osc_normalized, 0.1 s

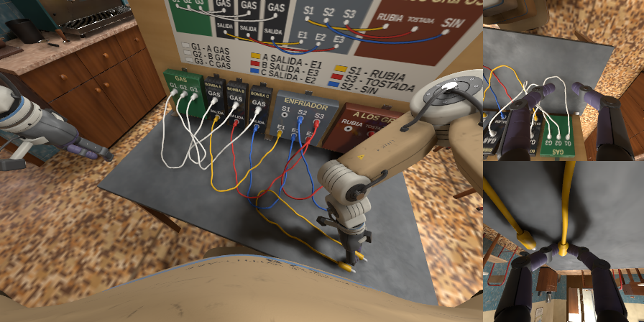R 150 -342 16, -33 -44 -83, 80 -59 0, 9, tips 0 -14 145, 0 12 146. L 340 363 241, 21 -4 -98, 17 99 0, 27, tips 0 22 146, 0 -22 146. Base. Head 0 54. Camera 91 2 565, 58 0 -81, 0 -100 0

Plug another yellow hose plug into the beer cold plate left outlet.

[0.013, 0.006, 0.079, 0.001, -0.003, -0.048, 1.00, 0.000, -0.006, 0.006, 0.000, 0.006, 0.009, 0.000, 0.000, 0.000, 0.000, 0.000, 0.000, 0.57, 0.000, 0.000, 0.000, 0.000, 0.000, 0.000, 0.000, 0.000, 0.000, 0.000, 0.000]
